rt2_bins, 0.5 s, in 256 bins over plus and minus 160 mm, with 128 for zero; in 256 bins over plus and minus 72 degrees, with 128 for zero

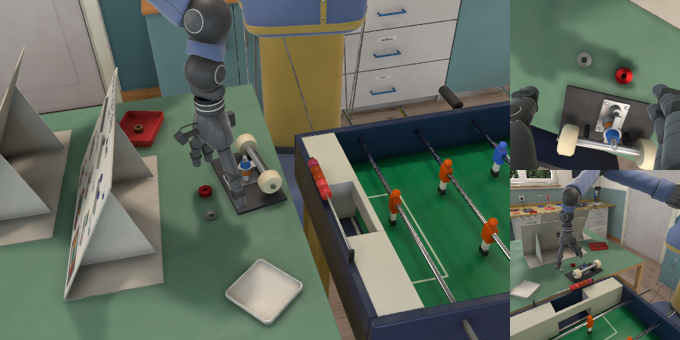R 830 -224 839, 0 0 -100, -84 -54 -1, 152, tips 0 -90 177, 15 89 179, -15 89 178. Base. Camera 1699 -80 1576, -77 -6 -64, -2 100 -6

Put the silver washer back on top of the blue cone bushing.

0 130 127 127 128 128 129 34 128 139 128 128 116 128 128 116 128 128 128 128
